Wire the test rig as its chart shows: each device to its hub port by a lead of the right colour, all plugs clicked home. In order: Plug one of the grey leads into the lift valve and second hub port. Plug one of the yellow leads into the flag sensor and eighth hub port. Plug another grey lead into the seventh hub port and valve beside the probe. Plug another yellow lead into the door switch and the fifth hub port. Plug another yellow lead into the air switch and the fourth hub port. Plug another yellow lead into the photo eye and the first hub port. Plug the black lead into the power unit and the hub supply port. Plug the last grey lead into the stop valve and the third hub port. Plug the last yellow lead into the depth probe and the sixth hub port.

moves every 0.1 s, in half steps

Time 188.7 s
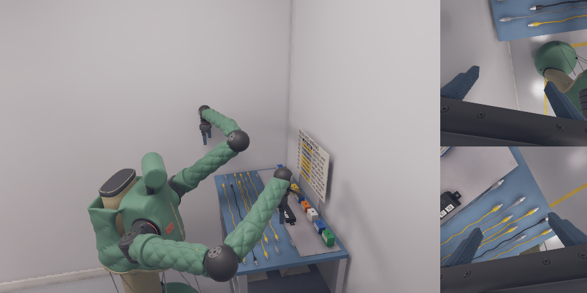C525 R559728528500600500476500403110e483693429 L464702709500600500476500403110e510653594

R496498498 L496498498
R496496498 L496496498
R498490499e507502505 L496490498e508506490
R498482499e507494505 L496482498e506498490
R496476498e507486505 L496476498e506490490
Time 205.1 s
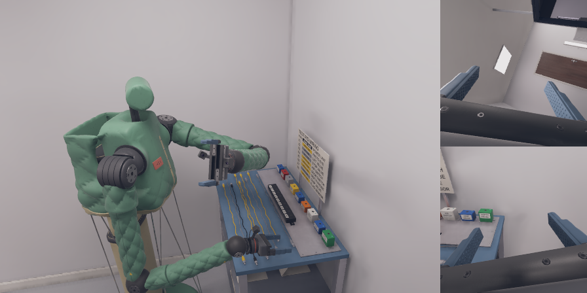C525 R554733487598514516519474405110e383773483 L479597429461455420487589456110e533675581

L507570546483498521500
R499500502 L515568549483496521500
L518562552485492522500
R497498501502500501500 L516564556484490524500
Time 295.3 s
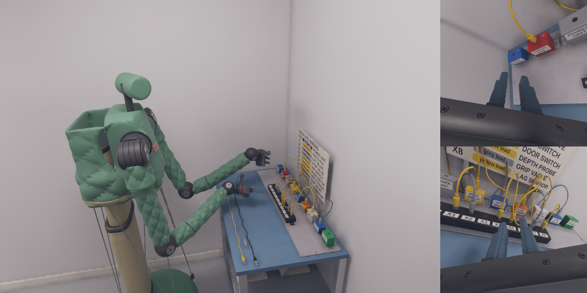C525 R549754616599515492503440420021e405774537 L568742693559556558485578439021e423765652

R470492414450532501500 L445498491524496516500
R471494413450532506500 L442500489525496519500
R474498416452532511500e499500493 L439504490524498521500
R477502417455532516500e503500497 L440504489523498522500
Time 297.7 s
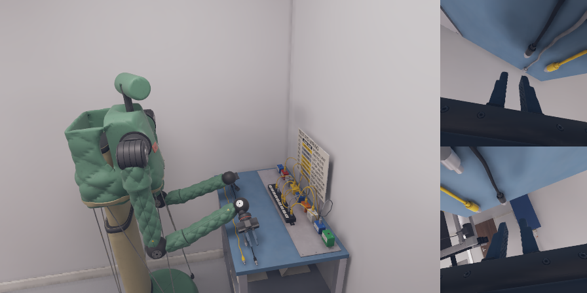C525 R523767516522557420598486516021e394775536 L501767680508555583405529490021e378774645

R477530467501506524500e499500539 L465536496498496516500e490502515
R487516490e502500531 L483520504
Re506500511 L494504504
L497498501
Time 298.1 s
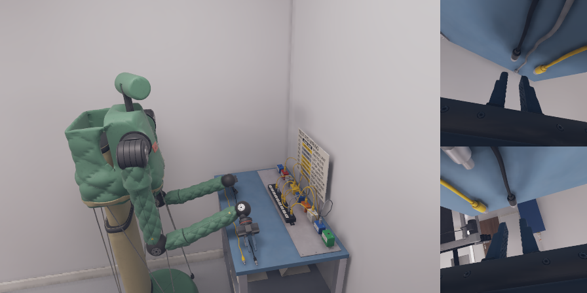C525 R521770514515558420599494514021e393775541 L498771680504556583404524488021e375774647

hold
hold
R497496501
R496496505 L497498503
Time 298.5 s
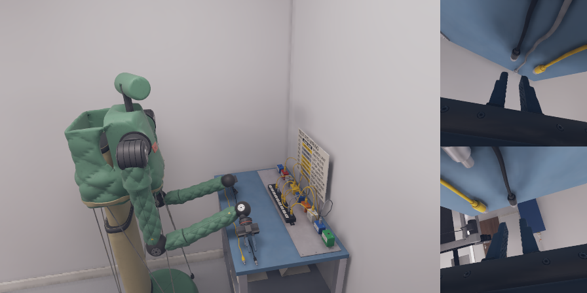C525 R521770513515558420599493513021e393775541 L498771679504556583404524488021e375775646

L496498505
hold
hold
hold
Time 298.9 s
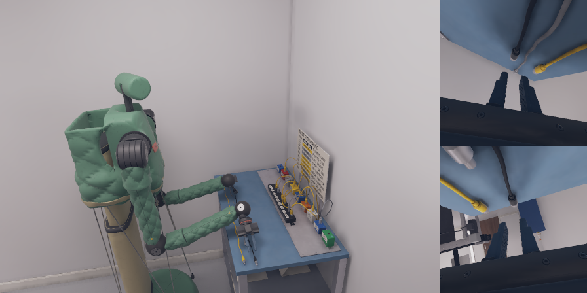C525 R521770514515558420599493513021e393775541 L498771680504556583404524488021e375775647

R506510496498500506500 L508510507499504519500e525498491
R512524492496500509500 L516526515498510538500e540496486
R513536488498500510500 L517536518498510536500
R510540485500500506500 L511540520498506525500
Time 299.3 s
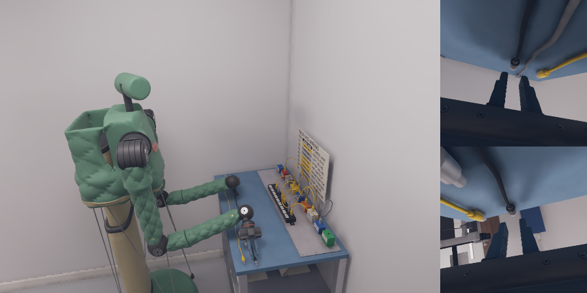C525 R523776511511557419599499513021e395775540 L501777683496557582400504493021e380774645

R503536486 L503536519497504512500
R497526490 L498524514498502504500
R496514494 L495514511
R497506497500500500479 L497506507500500500479
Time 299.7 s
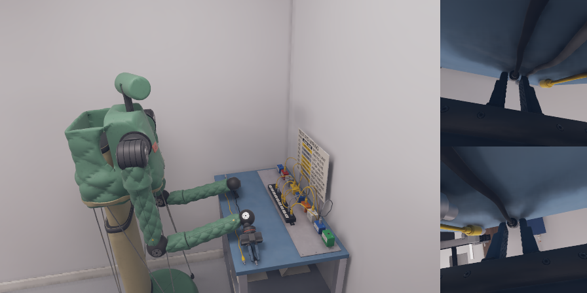C525 R523781509511557419599500513021e394775539 L501781685495557582400500494020e380774647

L498506504
hold
hold
hold
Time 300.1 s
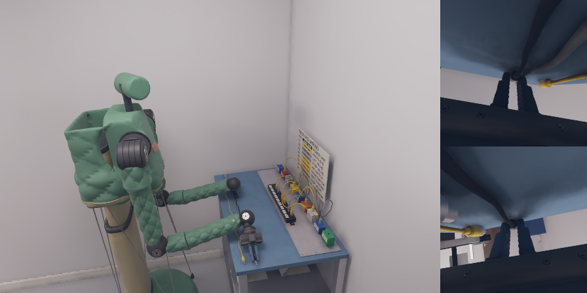C525 R523782509511557419599500513014e395775539 L501781685494556582400499494014e381774647

hold
hold
R499498502
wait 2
R500474511509498506500 L502480501498504499500
R503448525515498510500e532498554 L507454499496504498500
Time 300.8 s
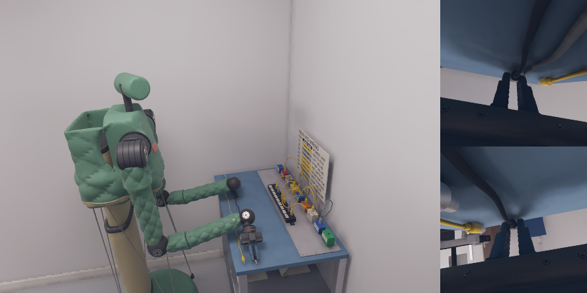C525 R524779510510560421599502514014e395775539 L502779685495557582400499495013e381774647

R510428549503508503500e548494589 L518428503489498485500
R513426570482520491500e554490585 L527422509482488471500e546494497
R514428577473524476500e544488578 L532428513478482463500e553494513
R516436573473522461500e528490563 L531440515478480463500e552492506
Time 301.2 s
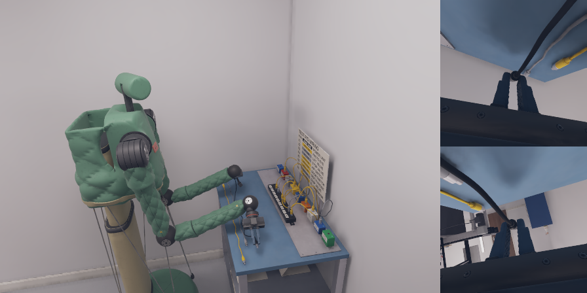C525 R527767522505554416600497503013e404774556 L507766686500566575402515488013e388774648

R513448568479518451500e512492544 L530450516479480466500e549492502
R512454557488512445500 L528456516480482468500e546494514
R510460549495508442500 L528460516482484471500e544494514
R510464545502504442500e498502495 L527464519483484474500e542494513
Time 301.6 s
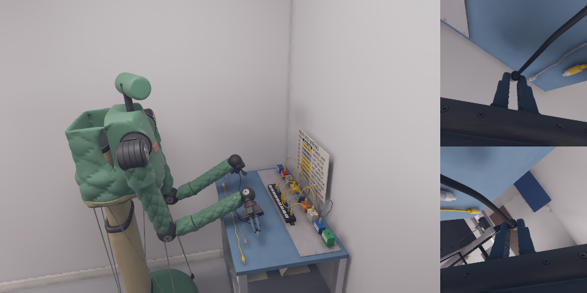C525 R530756536515541410589455495014e403773563 L514756690508576565411535470013e396773649

R508466544508502443500e497502492 L527468519482486475500e542492504
R508468538514500445500e494500500 L527468519482486475500e542490493
R509470536518500445500e495500496 L527468518481486477500e542490498
R510470534522500446500e497500497 L527468518481486477500e544488503
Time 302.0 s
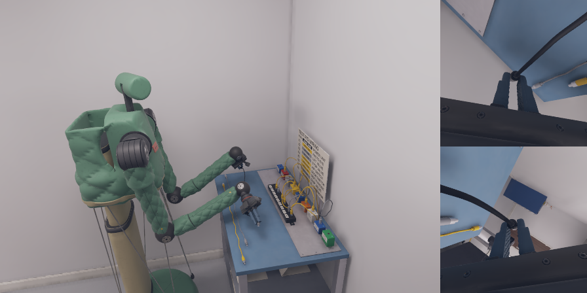C525 R532750544531541414565425488014e401773562 L520750694515582556422545456013e403771649

R511472531527500449500e500500500 L529470518481486477500e543490511
R514474529533500451500e504500502 L530470516481486477500e543488505
R517476526536502454500e508500501 L531468519479484478500e546488510
R520478525540502460500e519500486 L532468517479484478500e544486518
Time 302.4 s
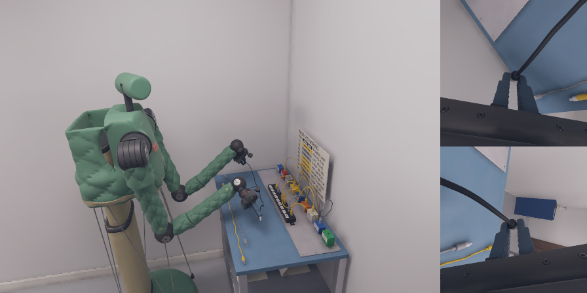C525 R535746550546547425537413467014e400774562 L527744698523586546435548441013e411769650

R524480525544502466500e525496497 L536468519477482478500e548484509
R531482525551502471500e533494505 L538468518475480477500e553482502
R538488528554502479500e548492509 L543466515472478478500e560476490
R546490530556500490500e565490505 L547466517470476477500e564474496
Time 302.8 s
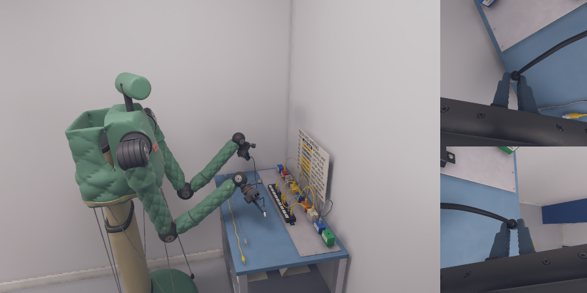C525 R542743555554560441521422440014e406773562 L534739702530589535450546426013e421765651

R553490534556496501500e581484509 L553468513468474478500e564474507
R559486546557490508500e592478512 L556468510465474479500e568468497
R558480560554482515500e601472511 L561470505464476481500e572462482
R558472575551478518500e607464518 L565470498464476483500e569462494
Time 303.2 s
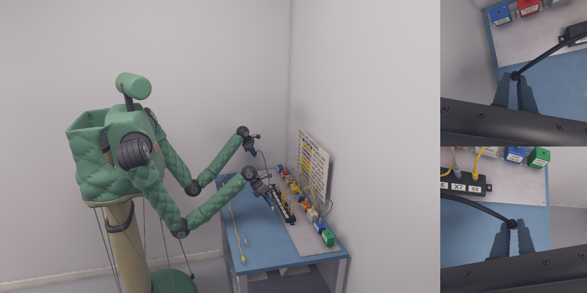C525 R555740567552582477531457416014e422769564 L548733704539590517474528408013e434759649

R552468595544478520500e604462521 L571474490465478486500e570460498
R543468617534480518500e593456538 L576476483464480488500e574452483
R532476628520486515500e574464526 L578482473469486492500
R521488634510496508500e554468533 L574486465474494494500e559456492
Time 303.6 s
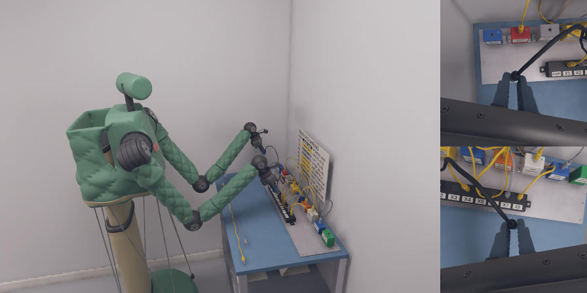C525 R564735591542591499545478413014e440761569 L565729700544590500487507401013e448750646

R511502627500504500500e535480521 L567492462480502496500e541474521
R503512635498508495500e521486522 L566496460483508495500e538476524
R503520631498510488500e519488508 L565502457487516495500
R504528629502508486500e513490512 L562508454491522494500
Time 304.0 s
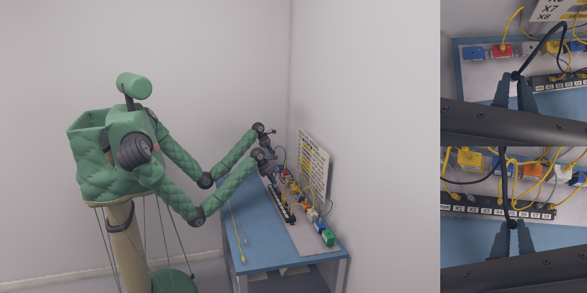C525 R565738615545589496539476411014e444759573 L577730693546588489482497402013e455745648

R508534630508502486500e517490507 L563512450495530491500
R513536628518498488500e516490513 L563518450498538488500
R519540629528494490500e520486510 L566526449500546485500
R524542626535494493500e518486514 L561538451502550484500
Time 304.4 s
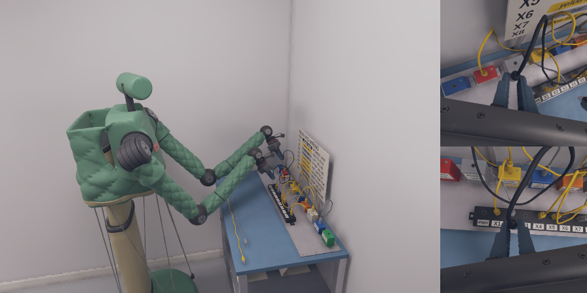C525 R569747646553585508538485409014e446757576 L593735682547584472453497412013e460741651

R529556615535498493500e521486506 L554562453502550484500
R528570596531506493500e517490505 L543582457500544489500
R523574561519508497500e511490509 L530588469500530496500
R511562526506508502500e508490516 L514574486500514500500
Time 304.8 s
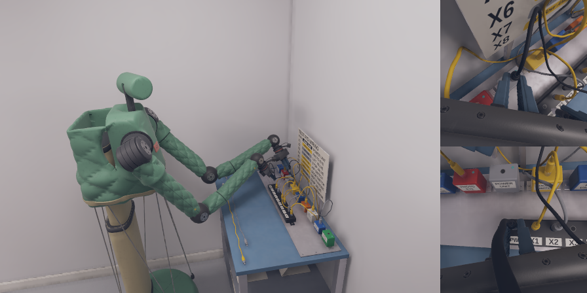C525 R574761663555581520534500406014e449755577 L602751675543581461432500427013e462740656

R503538503498504504500 L500546494501506503500
R499514497
R498498495500500500500 L496498498
hold
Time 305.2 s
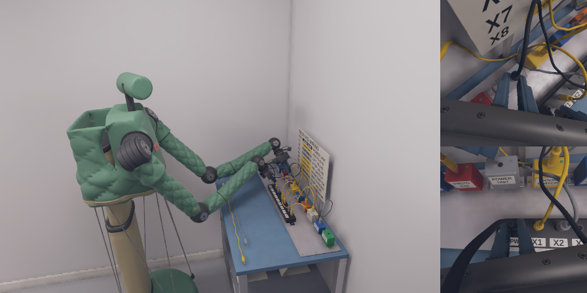C525 R574765663554582519533500406014e448755578 L602756675541582460431500428013e462740657

R499498497 L498498499
hold
R501498498 L499496497
L500496496
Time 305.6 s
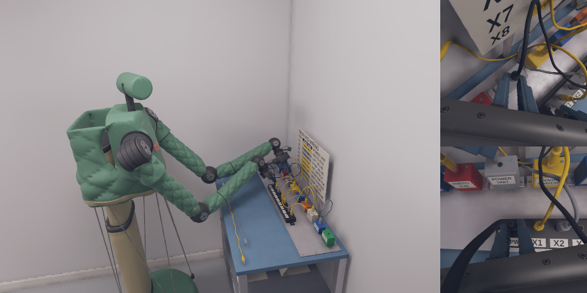C525 R575765663554582519533500406014e448755578 L602756675541582460431500428013e462740657

R500496496
hold
hold
hold
R496506498 L497504497
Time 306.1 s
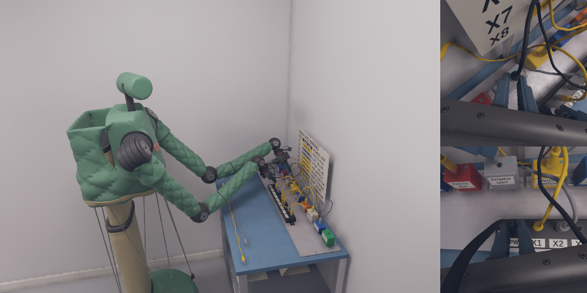C525 R575765663554582519533500406014e448755578 L602756675541582460431500428013e462740657

R494516498 L497512497
R495518496 L497516497
R497514497 L497514497
R499514497 L497514497
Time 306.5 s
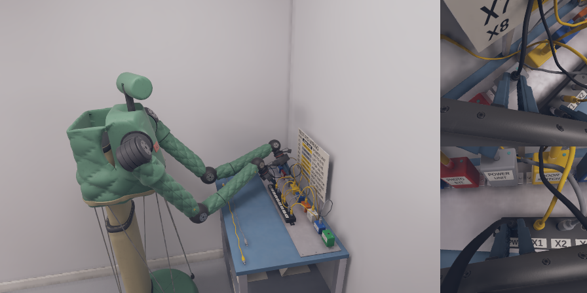C525 R575769663554582519533500406014e447756578 L602759674541582460431500428013e461741657

R497516497 L499514497
R498520499 L497520497
R498526499 L496524498
R498528499 L496526498
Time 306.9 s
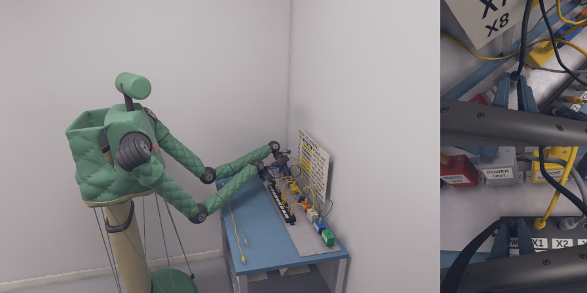C525 R574771663555581519533500405014e447756577 L602761674543581460431501428014e460742657

L499524497
R499506497 L499506497
R499494497 L499492497
R498492499 L497490497
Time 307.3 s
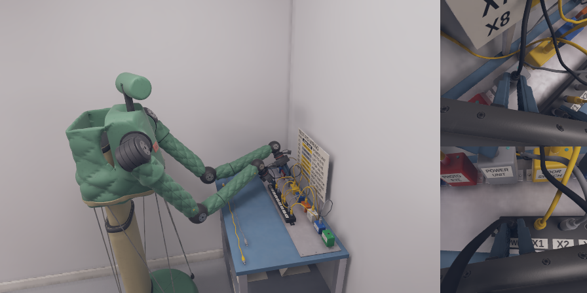C525 R575771663554582519533500406014e447756578 L602762674541582460430499428013e461741658

hold
hold
L497492497
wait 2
R497496497500500500500 L496494498
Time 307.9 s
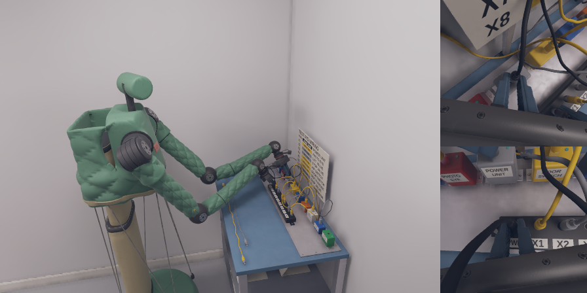C525 R575771663554582518533500406014e447756578 L602762674541582460431500428013e460742658

hold
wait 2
R497496497500500500510 L496494498500500500510
R497496497500500500507 L496494498500500500507
hold
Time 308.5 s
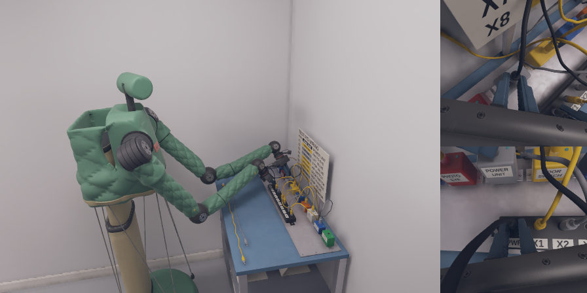C525 R575771663554582518533500406017e447756578 L602762674541582460431500428015e460742658

hold
R493492497503498499500 L496492500
R481480492510490502500 L491476505503498499500
R470472488517484496500 L485460511507496494500
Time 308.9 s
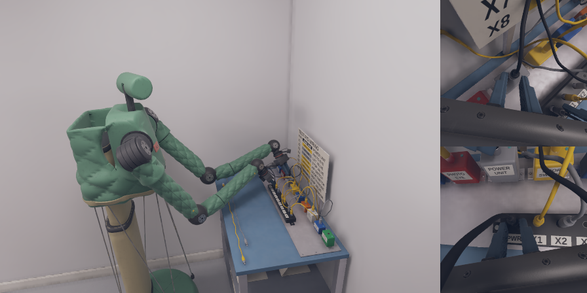C525 R572769662552582524537504407021e446757576 L601758676542582462431501427020e460742658

R467468486526488478500 L480452511514494486500
R466470484531496461500 L479456509524490477500
R463470474532502453500 L478460511532486474500
R459472462528506451500 L476466512537482472500
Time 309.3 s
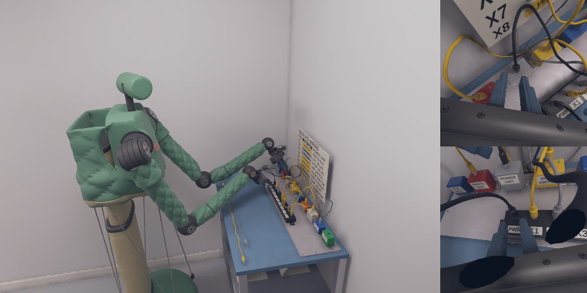C525 R565763658570559540541512410021e431766566 L597750678557580480439524425020e452748656

R458476444522510455500 L474470515542480472500e446538485
R456480428516514461500 L471476514547478474500e442538483
R455482415505516467500 L465474512550480477500e445534486
R454482406491518475500 L458474507551480482500
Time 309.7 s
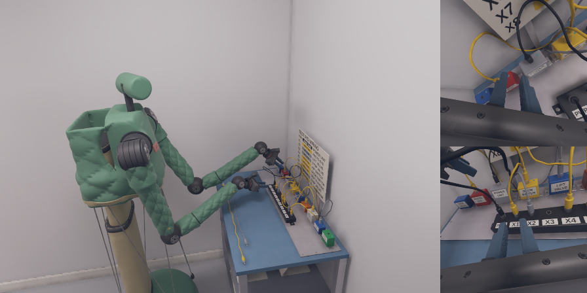C525 R558760645584538538537511408021e409773557 L591745681569571511455555429020e439757652

R456476396473524487500 L451478504551482492500
R457472392461528499500 L447482502547482502500
R461470398457530511500 L448488505539482509500
R461468404456530519500 L451494508533482515500
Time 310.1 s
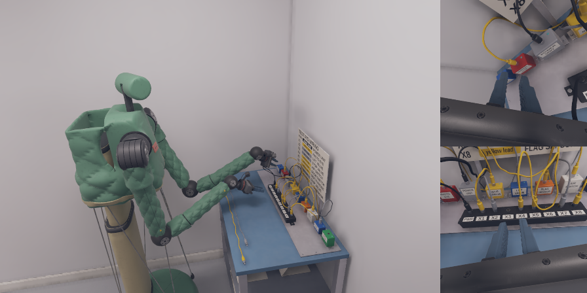C525 R548754621590543510519484403021e396775558 L580742682565562544463576447020e430761651

R455464408455530525500 L450496512530482521500
R448462410456530530500 L447496513527482524500
R439460415457530532500e530494516 L443496513524480525500
R436462424460526535500e539494509 L438496516521482528500
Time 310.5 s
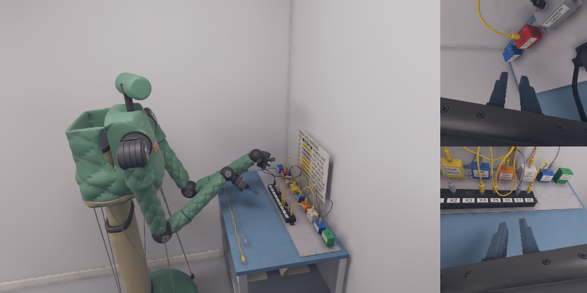C525 R538747604578558478506457410021e396774562 L569741685548561563456579457020e429762650

R433464430461522538500 L430498517520484532500
R436470440458516539500 L423500519516486535500
R447480450456508538500 L416504522515490538500
R463492459455498538500e531496504 L410508526513496542500
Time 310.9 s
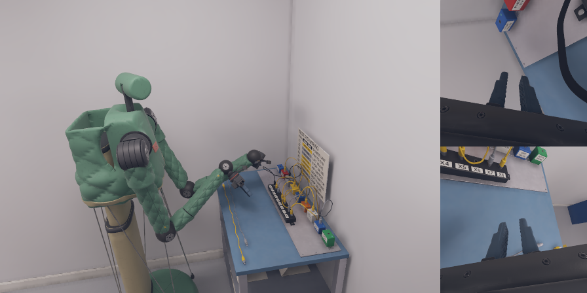C525 R526743592559566454514435425021e402773563 L553742689527563573440570462020e426764652

R481506466453488535500e516498509 L410512526509504541500
R494514472455480531500e504500506 L411516527508508540500e462516508
R499522471456476530500e493502497 L415520528507510535500e454516481
R497528464455474527500e486502488 L418522527508512533500e450516486
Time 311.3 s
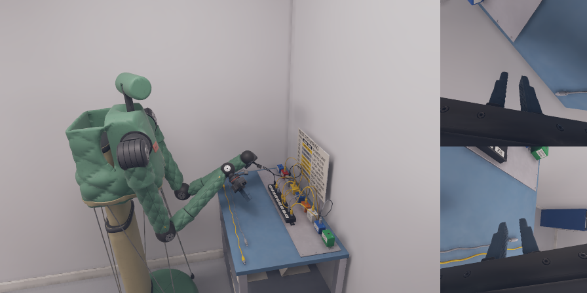C525 R525746586553561441539421453021e401773563 L536746694516564575422555470020e416768653

R494534457456476528500e476504484 L420524526508512529500e446516489
R489536448458476530500e471506480 L421526530510510528500e441516485
R484536444459478533500e481506458 L423528529511510526500e438516499
R477538439459478533500e480508442 L423528531511510526500e436518526
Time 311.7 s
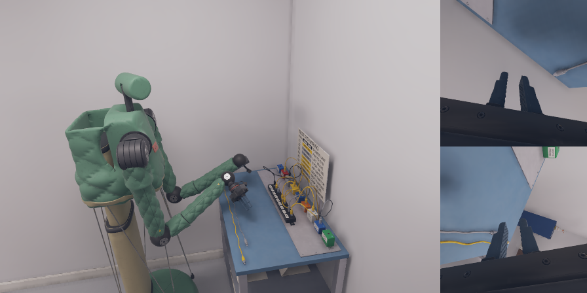C525 R523754575551553432562423486021e395775557 L520752701510561579410540480020e402771651

R473536433462480536500e467506459 L423528531511510526500e433514512
R468536424465482540500e463504459 L420532532511510526500e432512487
R465534417469482544500 L418536532508508527500e431508494
R461536409476486549500e471502449 L416542531508506529500
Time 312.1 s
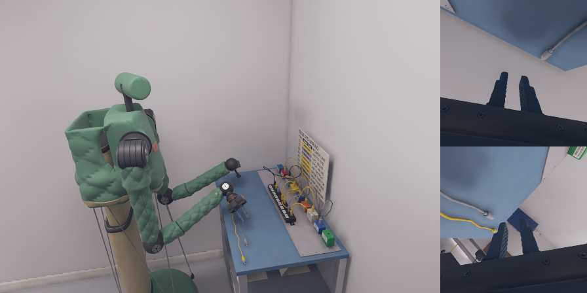C525 R517762559546550426582444513021e387776545 L503759707503557582403523488020e387774652

R458536405483492552500e463500496 L418548532502504531500
R459536421489500549500e464498546 L429550527500502526500e451502482
R466532450491510537500e478496575 L449544518498500514500e467498454
R479526478495514524500e494494578 L470530505498498506500e481496462
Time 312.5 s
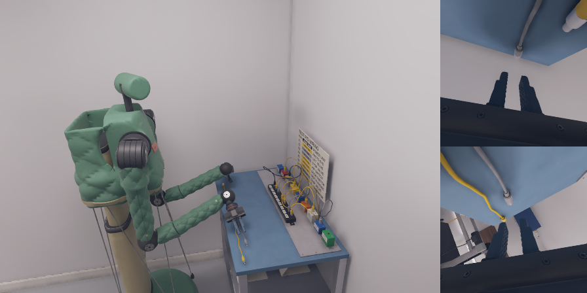C525 R510770545528556422595473514021e380775550 L491769712496557582401508490020e374775650

Re504496549 L487512501e496498488
R498502499498504504500 L496502500e503500499
hold
hold
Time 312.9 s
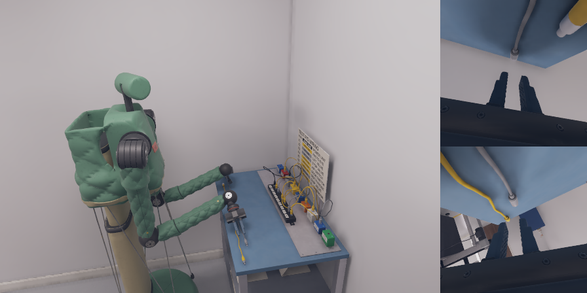C525 R509771545524556420596476512021e380775556 L490770712495557582401507489020e373775648

hold
hold
R496496500
hold
hold
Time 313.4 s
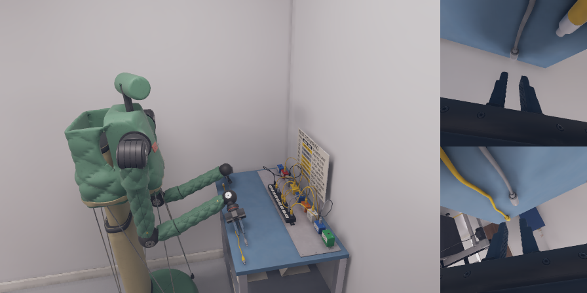C525 R509771545524556420596476512021e379775556 L490770712495557582401507489020e373775648

hold
R512512496500498517500e527500519 L504510506500496506500
R525526493496496535500e550498531 L509524515499492513500
R528538490496496537500e553498524 L511538520499492513500
